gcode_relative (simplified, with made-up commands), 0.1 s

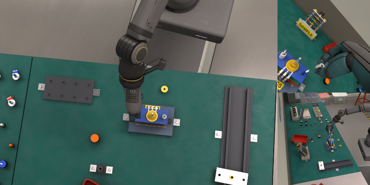R 514 -19 157, 6 7 -100, 98 17 7, 8, tips 12 29 105, 18 49 105, 3 50 105. Base. Camera 703 50 1344, -20 -6 -98, -27 96 -1

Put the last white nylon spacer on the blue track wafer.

G91 G1 X-0.5 Y3.4 Z-5.1 A-0.7 B1.9 C-0.1 S5.1
